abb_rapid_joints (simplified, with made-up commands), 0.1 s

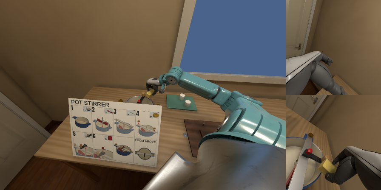R joints 4 67 4 114 53 -58 18, 479 -431 142, 17 -6 -98, 98 9 17, 15, tips 15 25 124, 15 66 126, 7 44 65. L joints 80 37 -20 103 72 -83 80, 531 160 523, 17 -88 -45, -98 -18 -3, 96, tips 15 12 123, 21 -106 124, 4 -106 125. Torso joints 357. Base. Head -40 40. Camera 117 -55 553, 58 -49 -64, -64 -76 0
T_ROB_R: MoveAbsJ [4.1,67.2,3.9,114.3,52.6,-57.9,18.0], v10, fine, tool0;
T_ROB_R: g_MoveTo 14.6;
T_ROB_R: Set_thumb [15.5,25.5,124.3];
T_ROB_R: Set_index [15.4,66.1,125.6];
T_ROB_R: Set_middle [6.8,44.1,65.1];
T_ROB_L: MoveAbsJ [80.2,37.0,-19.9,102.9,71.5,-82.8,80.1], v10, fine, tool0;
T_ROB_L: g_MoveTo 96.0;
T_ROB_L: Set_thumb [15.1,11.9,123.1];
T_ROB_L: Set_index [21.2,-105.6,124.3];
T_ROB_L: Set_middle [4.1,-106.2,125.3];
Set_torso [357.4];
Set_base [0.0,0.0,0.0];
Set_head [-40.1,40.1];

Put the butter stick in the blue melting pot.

T_ROB_R: MoveAbsJ [4.2,68.8,5.6,116.3,66.7,-55.0,2.2], v300, fine, tool0;
T_ROB_R: g_MoveTo 0.0;
T_ROB_R: Set_thumb [16.1,32.0,123.1];
T_ROB_R: Set_index [15.8,60.7,123.9];
T_ROB_R: Set_middle [6.8,44.1,65.0];
T_ROB_L: MoveAbsJ [80.4,36.9,-19.9,102.8,71.5,-82.9,80.1], v10, fine, tool0;
Set_torso [356.4];
